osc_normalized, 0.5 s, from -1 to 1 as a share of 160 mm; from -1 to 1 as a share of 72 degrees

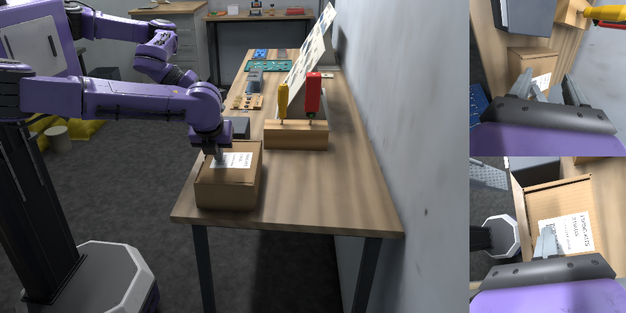R 605 -62 91, -1 53 -85, 100 3 1, 0. L 572 26 155, 71 1 -70, 70 1 71, 60. Base. Camera 800 -805 530, -18 84 -51, 98 18 -5

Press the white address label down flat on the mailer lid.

[-0.036, -0.249, 0.451, 0.000, -0.002, 0.002, -0.50, -0.004, 0.131, 0.230, 0.000, 0.000, 0.000, -0.99, 0.000, 0.000, 0.000]
